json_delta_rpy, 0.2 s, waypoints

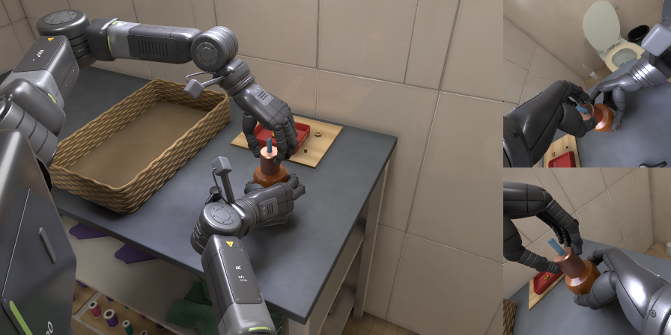R 422 319 893, 17 89 -42, 98 -19 0, 64, tips 16 8 124, 24 87 125, 6 87 125, -10 43 56, -22 42 51. L 419 319 970, 0 0 -100, -73 68 0, 31, tips 17 -25 124, 22 -70 125, 4 -72 125, -12 -64 122, -28 -67 109. Base. Camera 261 -326 1472, 15 77 -63, 97 -24 -7

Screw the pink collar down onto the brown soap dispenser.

{"right": {"position": {"x": -0.2, "y": -0.3, "z": -0.3}, "rotation": {"roll": -0.3, "pitch": 0.2, "yaw": 1.1}, "grip": 0.52, "thumb": {"thumb_x": 0.3, "thumb_y": 49.0, "thumb_z": -14.0}, "index": {"index_x": -2.7, "index_y": -24.9, "index_z": -3.8}, "middle": {"middle_x": -0.5, "middle_y": -25.8, "middle_z": -5.7}, "ring": {"ring_x": 0.8, "ring_y": -0.7, "ring_z": 0.3}, "little": {"little_x": 0.7, "little_y": -0.8, "little_z": -0.3}}, "left": {"position": {"x": 0.6, "y": 0.0, "z": 0.1}, "grip": 0.38, "thumb": {"thumb_x": -0.2, "thumb_y": 3.0, "thumb_z": 0.3}, "index": {"index_x": -1.1, "index_y": -4.0, "index_z": 0.3}, "middle": {"middle_x": 0.0, "middle_y": -2.5, "middle_z": 0.2}, "ring": {"ring_x": 0.0, "ring_y": -4.1, "ring_z": 0.0}, "little": {"little_x": 0.0, "little_y": -4.1, "little_z": 0.0}}, "base": {"forward": -0.4, "left": 0.3, "turn_left": 0.0}}
